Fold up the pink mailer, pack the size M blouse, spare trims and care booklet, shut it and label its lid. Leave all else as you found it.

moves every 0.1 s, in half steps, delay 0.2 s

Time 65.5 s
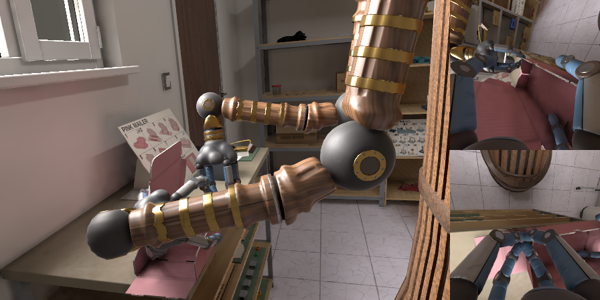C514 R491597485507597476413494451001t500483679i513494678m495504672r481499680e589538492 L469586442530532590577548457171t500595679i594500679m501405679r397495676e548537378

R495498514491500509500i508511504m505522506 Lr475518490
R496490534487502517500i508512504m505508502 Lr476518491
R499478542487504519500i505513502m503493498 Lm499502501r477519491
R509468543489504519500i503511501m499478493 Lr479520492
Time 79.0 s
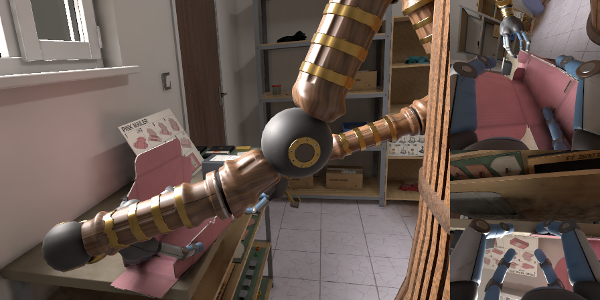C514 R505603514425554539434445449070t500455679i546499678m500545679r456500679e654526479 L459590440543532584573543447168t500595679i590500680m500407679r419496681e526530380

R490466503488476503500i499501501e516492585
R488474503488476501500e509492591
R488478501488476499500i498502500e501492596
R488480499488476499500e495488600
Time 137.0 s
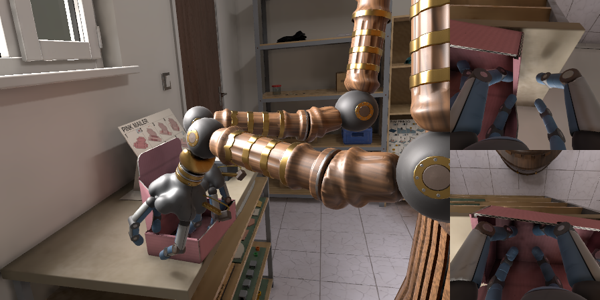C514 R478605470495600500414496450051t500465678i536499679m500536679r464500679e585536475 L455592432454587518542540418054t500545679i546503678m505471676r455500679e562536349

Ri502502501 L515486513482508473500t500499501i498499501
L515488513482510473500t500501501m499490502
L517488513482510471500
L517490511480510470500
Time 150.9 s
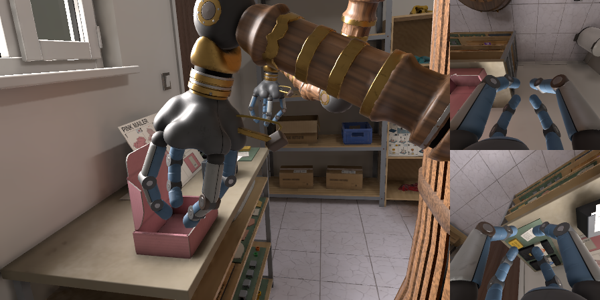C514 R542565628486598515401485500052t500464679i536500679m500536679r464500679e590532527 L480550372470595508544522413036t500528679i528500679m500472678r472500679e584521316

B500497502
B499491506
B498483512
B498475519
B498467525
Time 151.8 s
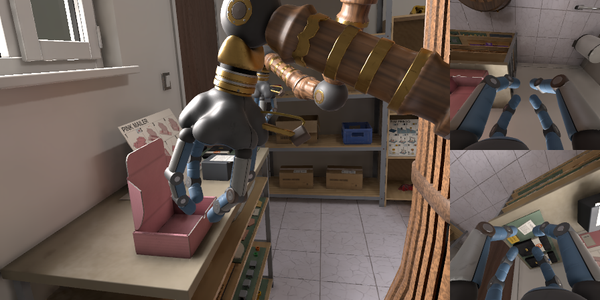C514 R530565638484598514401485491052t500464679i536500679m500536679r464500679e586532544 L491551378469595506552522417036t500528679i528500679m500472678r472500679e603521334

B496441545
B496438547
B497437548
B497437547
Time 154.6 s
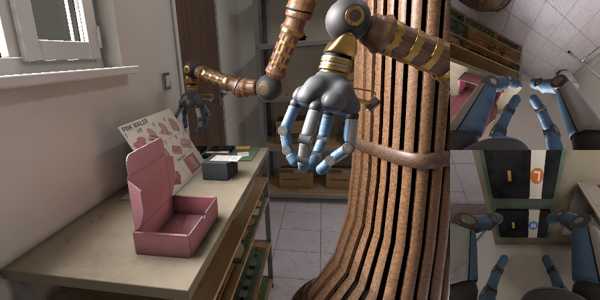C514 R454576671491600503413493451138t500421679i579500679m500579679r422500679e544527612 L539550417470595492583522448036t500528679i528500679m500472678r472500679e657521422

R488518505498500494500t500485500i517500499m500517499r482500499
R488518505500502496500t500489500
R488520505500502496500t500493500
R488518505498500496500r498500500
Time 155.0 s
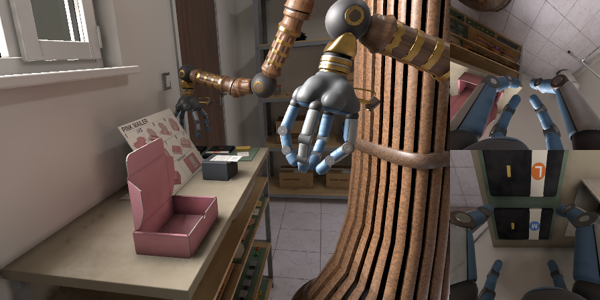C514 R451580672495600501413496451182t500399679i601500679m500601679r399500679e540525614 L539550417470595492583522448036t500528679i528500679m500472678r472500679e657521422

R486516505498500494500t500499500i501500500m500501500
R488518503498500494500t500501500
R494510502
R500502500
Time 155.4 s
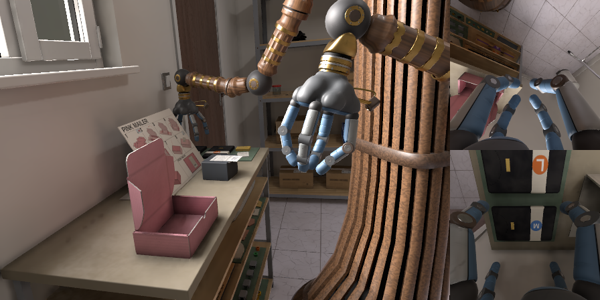C514 R448585673500600500413500451191t500394679i604500679m500604679r395500679e535521617 L539550417470595492583522448036t500528679i528500679m500472678r472500679e657521422

R502496500
hold
hold
hold
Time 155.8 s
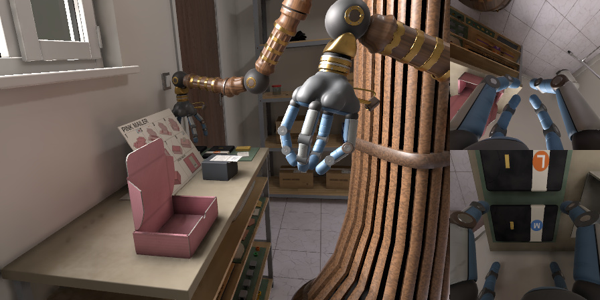C514 R447586674500600500413500451190t500395679i605500679m500605679r395500679e534521617 L539550417470595492583522448036t500528679i528500679m500472678r472500679e657521422

R504522500
R506544500
R506552500
R504548500
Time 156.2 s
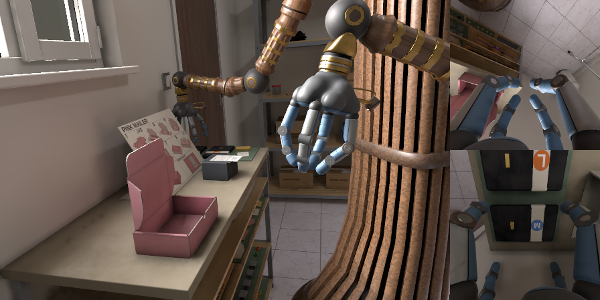C514 R448590674500600500413500451190t500395679i605500679m500605679r395500679e535521617 L539550417470595492583522448036t500528679i528500679m500472678r472500679e657521422

R504542500
R504534500
R502528500
R502522498
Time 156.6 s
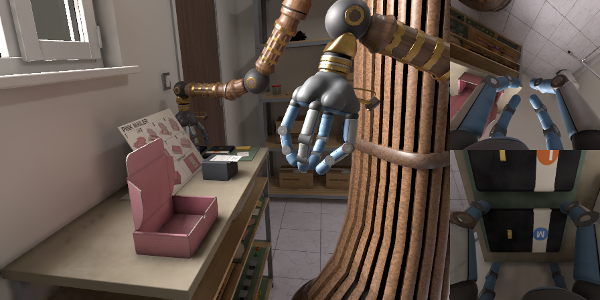C514 R448600674500600500413500451190t500395679i605500679m500605679r395500679e534521617 L539550417470595492583522448036t500528679i528500679m500472678r472500679e657521422

R502512498t500501500
hold
R502498500
Ri496500500m500496500r503500500
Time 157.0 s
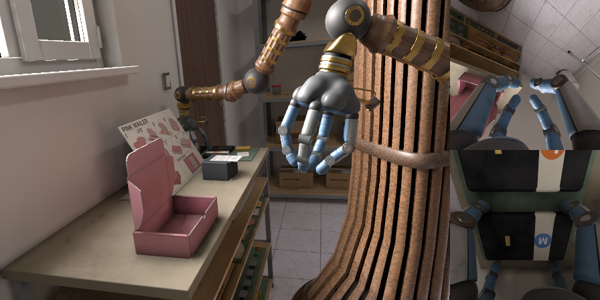C514 R448604674500600500413500451190t500395679i605500678m500605679r395500679e534521617 L539550417470595492583522448036t500528679i528500679m500472678r472500679e657521422

Ri490500500m500491500r508500500
Ri499500500m500487500r512500500
Rm500488500r511500500
Rm500488500r511500500
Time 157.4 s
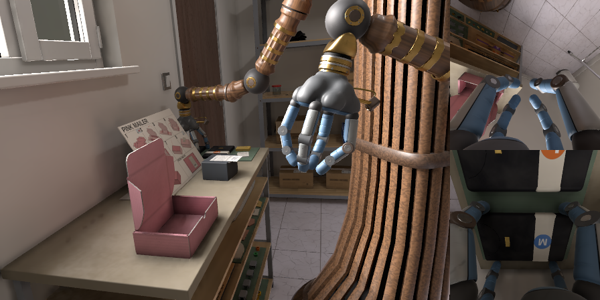C514 R448604674500600500413500451181t500395679i599500678m500596679r403500679e534521617 L539550417470595492583522448036t500528679i528500679m500472678r472500679e657521422

Rm500500501r512500500
Rr512500500
Rt500504500i497500501m500498500r500499500
Rt500508501i490501502m500489500r504499500
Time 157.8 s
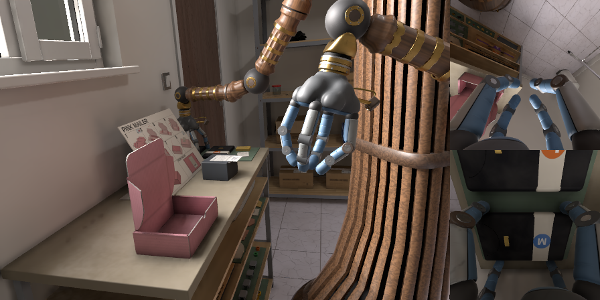C514 R448604674500600500413500451177t500395679i604499678m500591679r414500679e534521617 L539550417470595492583522448036t500528679i528500679m500472678r472500679e657521422

Rt500512502i483501504m500482500r510499501
Rt500514503i481501504m500481501r517499501
Rm501483501
hold
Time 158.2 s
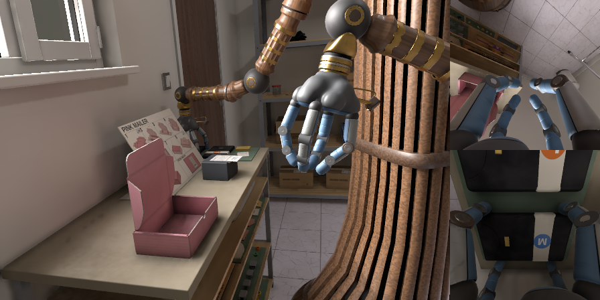C514 R448604674500600500413500451169t500398679i600500679m499586679r414501679e534521617 L539550417470595492583522448036t500528679i528500679m500472678r472500679e657521422

Rr516498501
hold
Ri484501503
hold
R500496500500500498500
R500494500500500496500
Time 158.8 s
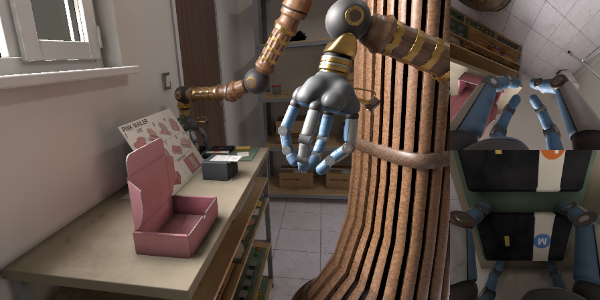C514 R448604674500600500413500451168t500398679i600499679m499586679r415501679e534521617 L539550417470595492583522448036t500528679i528500679m500472678r472500679e657521422

R500494500498500494500
R500496500497500490500
R500496500497500490500
R500494500497500490500
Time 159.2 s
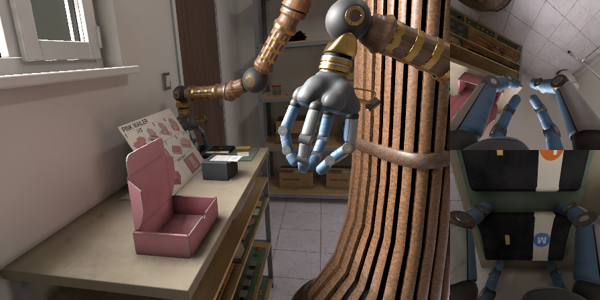C514 R448603674504600499413503451167t500399679i600500679m500586679r415500679e531518619 L539550417470595492583522448036t500528679i528500679m500472678r472500679e657521422

R502494498497500490500
R506494498497500490500
R510496497497500490500i486499502r514499500
R514498495497500490500t500508501m501485500r514499500
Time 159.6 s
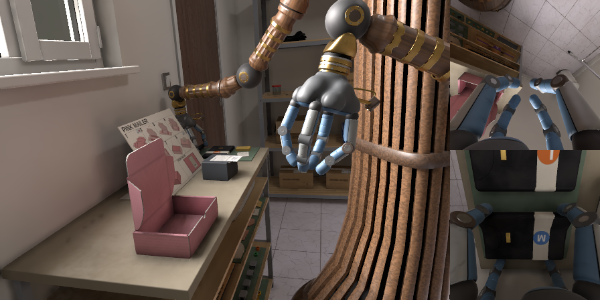C514 R447601674512599497413509451162t500402680i598500680m500584679r416500680e525513622 L539550417470595492583522448036t500528679i528500679m500472678r472500679e657521422

R517500493497500490500r514499500
R521498493499500490500
R523500492499500492500i490501502
R525500492497500492500m500490501
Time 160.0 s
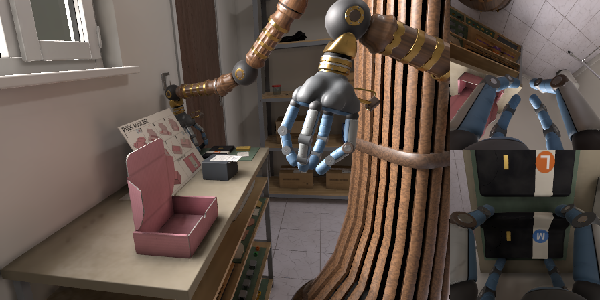C514 R449600674519598495414514451155t500405680i594499680m500580679r419499679e523511623 L539550417470595492583522448036t500528679i528500679m500472678r472500679e657521422

R527500492497500492500
R527500494499500492500t500499500i499500500m500498500r502501500
R527500492498500494500t500497500i502500500m500502500r498501500
R525500492498500494500
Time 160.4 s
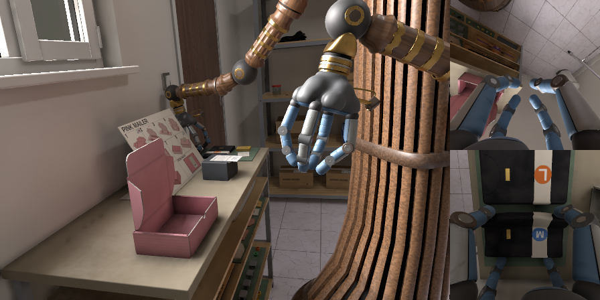C514 R454600672525597493415518451151t500407681i591500681m500577680r423499680e523512623 L539550417470595492583522448036t500528679i528500679m500472678r472500679e657521422

R521498493498500494500t500508499i491501499m500491499r508500499
R516496495498500494500t500510499
R514496495m501490499
R514500497t500503500i496500500m501494500r505500500
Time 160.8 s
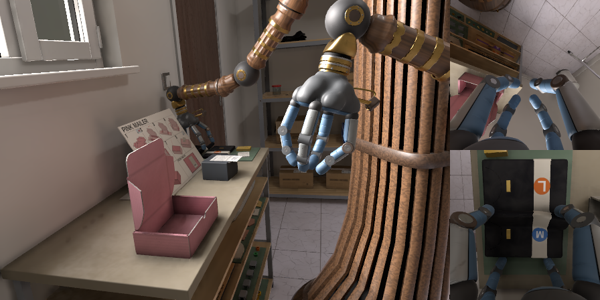C514 R458600671529595492416521451149t500409680i590500681m499578679r423500679e525513623 L539550417470595491583522448036t500528679i528500679m500472678r472500679e657521422

R516502497502500504500t500498500i501500500m500500501r500500501
R516502495501500508500t500496501i503500501m500503501r497500501
R516504495501500510500t500496501i504500501m500504500r497500500
R516504495503500512500t500496501i503500501m501503500r497499500
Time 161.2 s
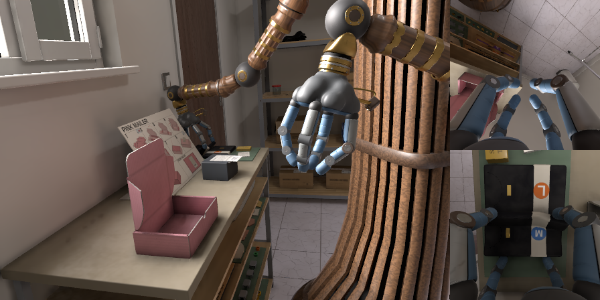C514 R460599671528596492416521451146t500411679i588500680m499576679r424500679e529516621 L539550417470595492583522448036t500528679i528500679m500472678r472500679e657521422

R514506495505500514500t500497500i503500501m501503500r497499500
R512506495505500516500t500494499i507501500m502508500r492498500
R510504497505500520500t500494498i510502499m503517499r484498499
R508502497506500525500i510502498m504518499r481498499
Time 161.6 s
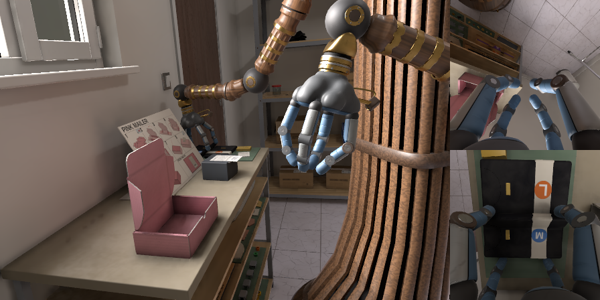C514 R462600670519598495414514451155t500405680i594498681m497580679r421502679e537523616 L539550417470595492583522448036t500528679i528500679m500472678r472500679e657521422

R508494499506500525500i509502498r485498499
R506488498507500521500t500503500i501500499m500502500r497500500
R504492498503500512500t500504500i497500499m499497500r503500500
Rt500505500i494500500m499496500
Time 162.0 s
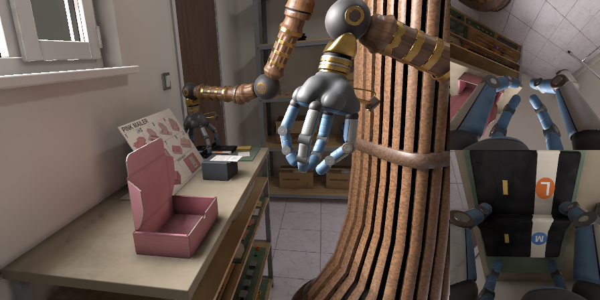C514 R463600670503600500413502451178t500400678i605500679m501598679r402499679e548529610 L539550417470595492583522448036t500528679i528500679m500472678r472500679e657521422

R500498500500500502500i495500500
Ri495500500
Ri495500500m500499500
Ri496500500
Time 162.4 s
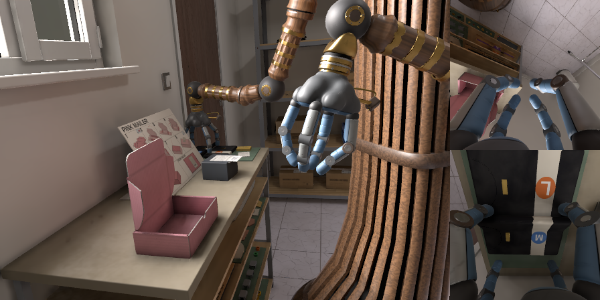C514 R463599670499600500413499451170t500405678i599500679m500594679r405500679e549530609 L539550417470595492583522448036t500528679i528500679m500472678r472500679e657521422

Rt500498500m500498500r502500500
Rt500502501i496500501m500495501r505500501
Rt500507502i489500502m500488502r512500502
Rt500509502i487500502m500487502r513500502
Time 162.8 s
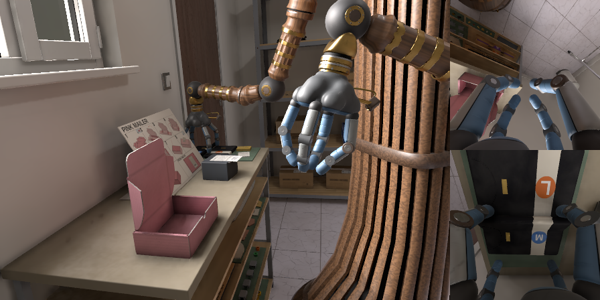C514 R463599670499600500413499451168t500405679i594500679m500593679r407500679e549530609 L539550417470595492583522448036t500528679i528500679m500472678r472500679e657521422

R504500500t500506501i493500501m500493501r507500501
R506500498t500504500i496500500m500496500r504500500
R508498499t500503499i497500499m500497499r503500499
R508498499t500505499i494500499m500495499r505500499
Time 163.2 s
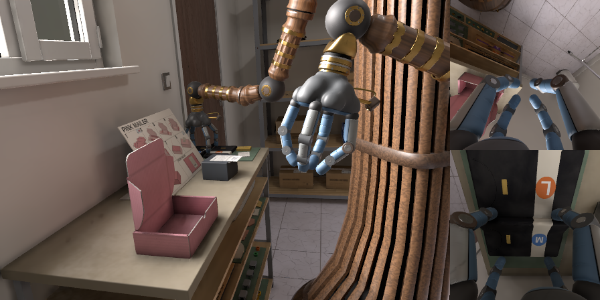C514 R464599670499600500413499451149t500413680i584500680m500582680r418500680e549530609 L539550417470595492583522448036t500528679i528500679m500472678r472500679e657521422

R506498498t500507499i491500499m500492499r508500499
R504498498t500501499i501500499m500503499r497500499
Ri505500499m500507499r494500499
Rt500497500
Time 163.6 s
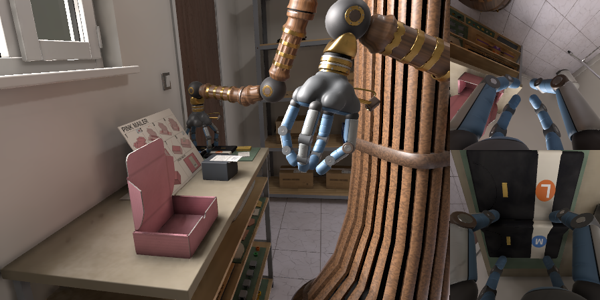C514 R465599669499600500413499451137t500419679i577500679m500576679r424500679e550530608 L539550417470595492583522448036t500528679i528500679m500472678r472500679e657521422

hold
Rm500502500
hold
Rt500503500i498500500m500498500r502500500
R504498500m500497500
R506498498t500505500i495500500m500495500r505500500
R508498499i494500501m500494501r506500501
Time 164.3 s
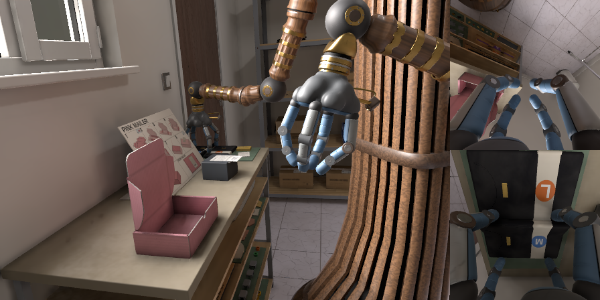C514 R465599669499600500413499451146t500417679i583500678m500583679r418500678e550530608 L539550417470595492583522448036t500528679i528500679m500472678r472500679e657521422

R508498499t500501500i497500500m500498500r503500500
R506498498t500502500i496500500m500495500r504500500
R506498498t500502500i495500500m500495500r505500500
R506498498t500503500i495500500
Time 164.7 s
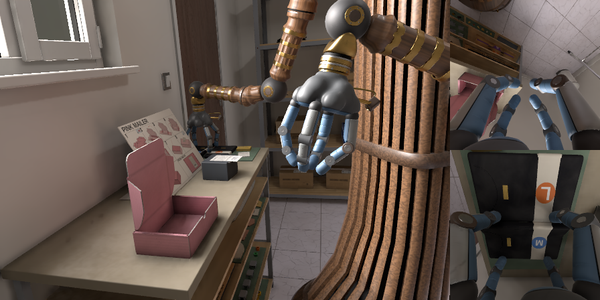C514 R466599669499600500413499451138t500421679i578500679m500578679r423500679e551531608 L539550417470595492583522448036t500528679i528500679m500472678r472500679e657521422

R508498499500500502500t500508500i495500500m500495500r505500500
R508498499t500504500i495500500m500495500r505500500
R508498499t500505500i495500500m500495500r505500500
R506498498t500505500i495500500m500495500r505500500
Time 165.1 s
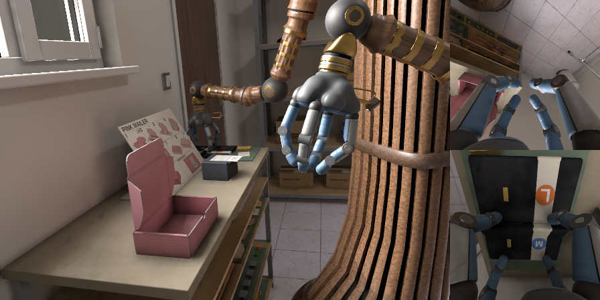C514 R467599669498600500413499451127t500426679i572500679m500573679r428500679e552531607 L539550417470595492583522448036t500528679i528500679m500472678r472500679e657521422

R506500496i495500500m500495500r505500500
R506500498t500505500i495500500m500495500r505500500
R506498498t500505500i495500500m500495500r505500500
R506498498t500505500i495500500m500495500r505500500
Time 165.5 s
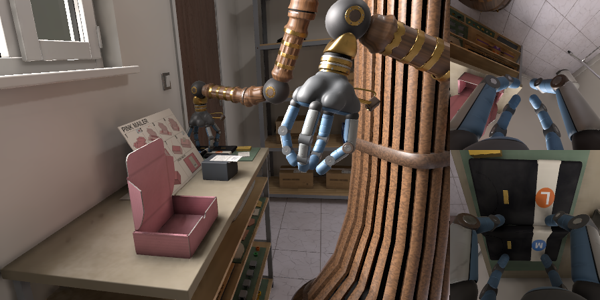C514 R468599668498600500413499451115t500432679i567500679m500567679r433500679e553532606 L539550417470595492583522448036t500528679i528500679m500472678r472500679e657521422

R506498498t500505500i495500500m500495500r505500500
R506498498t500505500i495500500m500495500r505500500
R508498499t500505500i495500500m500495500r505500500
R508498499t500505500i495500500m500495500r505500500
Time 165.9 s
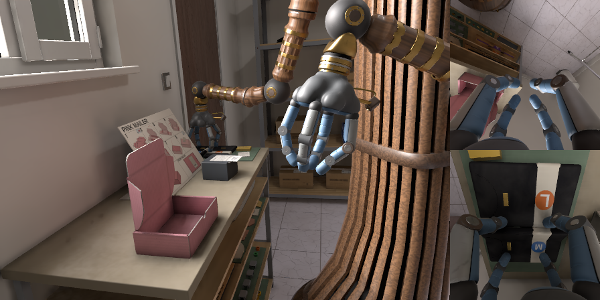C514 R469599668498600500413498451104t500438679i561500679m500561679r439500679e554532606 L539550417470595492583522448036t500528679i528500679m500472678r472500679e657521422

R506498498t500505500i495500500m500495500r505500500
R506498498t500505500i495500500m500495500r505500500
R506498498t500505500i495500500m500495500r505500500
R506500498t500505500i495500500m500495500r505500500
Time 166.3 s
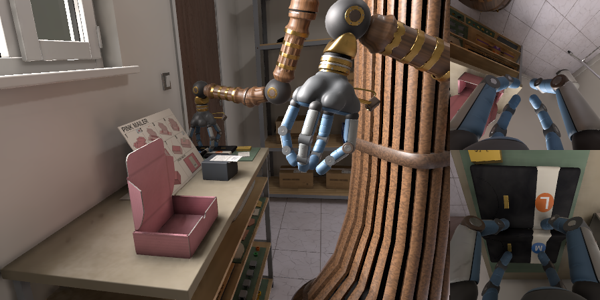C514 R470599668498600500413498451092t500444679i556500679m500556679r445500679e555532605 L539550417470595492583522448036t500528679i528500679m500472678r472500679e657521422

R508500499t500505500i495500500m500495500r505500500
R508498499500500502500t500505500i495500500m500495500r505500500
R506498498t500505500i495500500m500495500r505500500
R506498498t500505500i495500500m500495500r505500500
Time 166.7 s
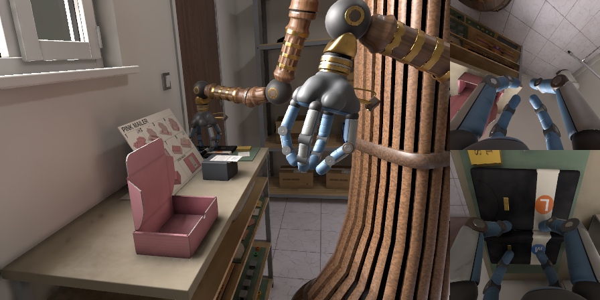C514 R471599668498600500413498451080t500450679i550500679m500550679r450500679e556533605 L539550417470595492583522448036t500528679i528500679m500472678r472500679e657521422

R506498498t500505500i495500500m500495500r505500500
R506498498t500505500i495500500m500495500r505500500
Rt500509500i491500500m500490500r509500500
Rt500512500i488500500m500488500r512500500
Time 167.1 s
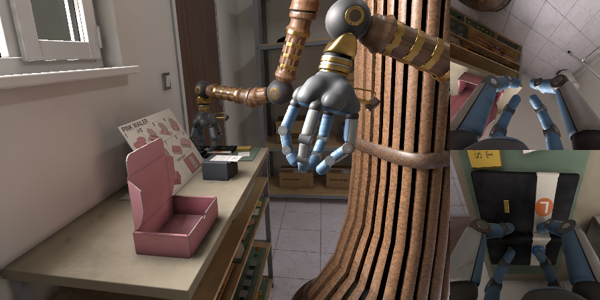C514 R472599667497600500413498451068t500457679i544500679m500544679r456500679e557533604 L539550417470595492583522448036t500528679i528500679m500472678r472500679e657521422

R498500500t500512500i488500500m500487500r512500500
R494500502t500512500i488500500m500487500r513500500
R492498501t500499500i487500500m500487500r513500500
R492500501i500500499m500486499r514500499
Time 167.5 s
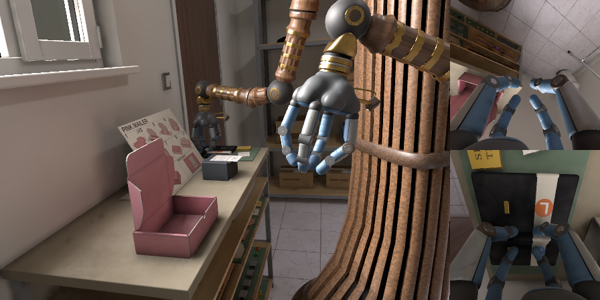C514 R472599667497600500413498451046t500467680i533500679m500533680r468500679e556533604 L539550417470595492583522448036t500528679i528500679m500472678r472500679e657521422

R492502501t500510495i490500494m501493495r507499495
R492504503i489502493m501498496r503499496
R492504503t500513496i487502494m502501497r499497497
R496504502m503499499r499496500
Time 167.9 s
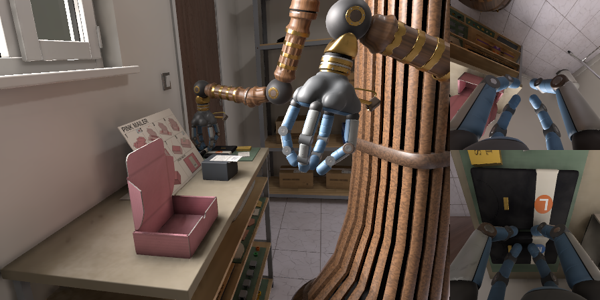C514 R470599668497600501413498451034t500468679i531498679m499522678r478501678e555532605 L539551416470595492583522448036t500528679i528500679m500472678r472500679e657521422

R498498502i490501496m504497499
R496490500m504496499
R492474501
R488456503i494501498m501494498r504501499
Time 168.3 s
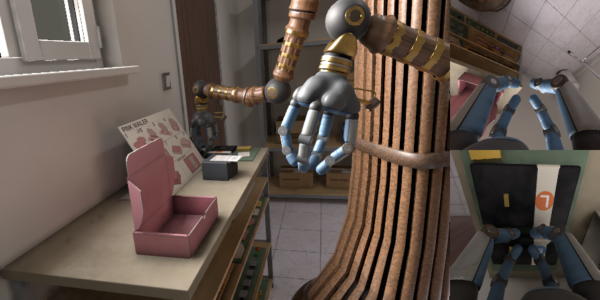C514 R469598668497600501413498451032t500473678i527499678m499525677r476500677e554532606 L539551417470595492583522448036t500528679i528500679m500472678r472500679e657521422

R479438507i495501498m500494497r505502497
R467426510t500502499i495501498m499494497r506502497
R463418509t500502499i495501497m500494497r505500497
R465410509t500503499i494501497m501494497r505500498
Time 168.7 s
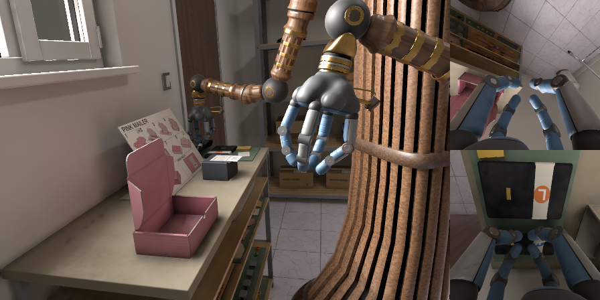C514 R465588669497600501413498451022t500479676i522499676m500521676r480500676e549530609 L539550417470595492583522448036t500528679i528500679m500472678r472500679e657521422

R475426506t500504499i493501497m501493497r505500498
R490462503t500504498i492501496m502493496r506500497
Rt500505497i491502495m502492495r507499496
Rt500505497i491502495m502491495r508499496
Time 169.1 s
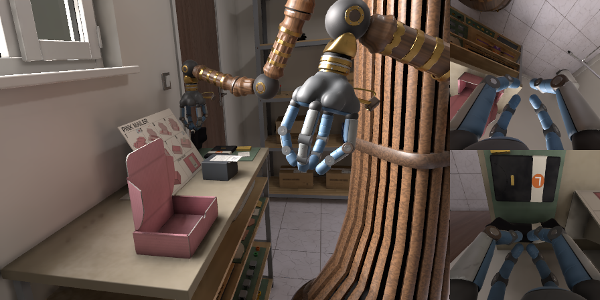C514 R458572671497600501413498451019t500480676i520498676m498519675r481501675e542526613 L539550417470595492583522448036t500528679i528500679m500472678r472500679e657521422

Rt500506497i490502494m502491495r509498495
R523488490502500504500i489502494m502490495r510498495
R558468474503500510500t500507496i488503493m502489494r510498494
R583456462505500514500t500508495i487503492m503489493r511497493
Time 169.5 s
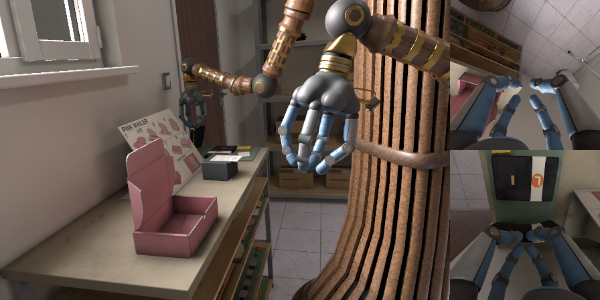C514 R458572671497600501413498451017t500481676i520497675m497517674r482503674e544527612 L539550417470595491583522448036t500528679i528500679m500472678r472500679e657521422

R590452454505500516500m503489493
R580456444503500516500t500504498
R567464433503500516500i488504493m505491495r504501498
R556468420503500514500
